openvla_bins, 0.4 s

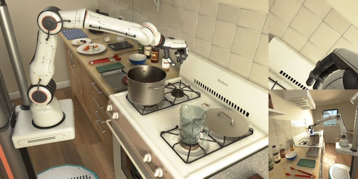R 232 -152 1254, 31 71 63, 82 -53 21, 17, tips 22 48 175, 33 86 177, 9 86 176, -14 57 92, -31 56 82. Base. Camera 793, 0 -86 -51

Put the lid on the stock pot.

129 129 127 128 128 128 47 127 124 130 129 131 129 128 131 129 128 128 129 128 128 129 149 59 128
